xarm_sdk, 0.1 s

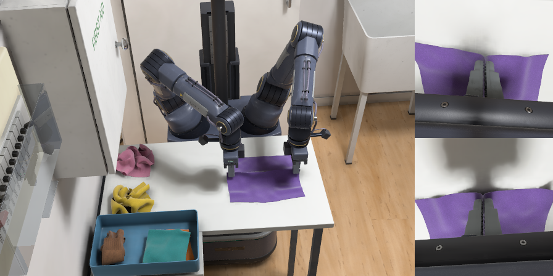R 472 7 914, 0 1 -100, -100 4 0, 2. L 475 223 915, 0 -1 -100, 100 -1 0, 2. Base. Camera 1709 -53 2169, -75 -1 -66, 3 100 -5
right.set_servo_cartesian([471.7, 6.9, 914.3, -180.0, 0.4, -92.4])
right.set_gripper_position(17)
left.set_servo_cartesian([475.0, 223.2, 915.1, 179.9, 0.4, 89.3])
left.set_gripper_position(17)
base.move(0.0, 0.0, 0.0)

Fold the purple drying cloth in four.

right.set_servo_cartesian([472.6, 4.4, 938.6, -180.0, 0.4, -93.4])
right.set_gripper_position(0)
left.set_servo_cartesian([486.9, 219.7, 939.3, 180.0, 0.4, 86.3])
left.set_gripper_position(0)
base.move(0.1, 0.1, 0.0)
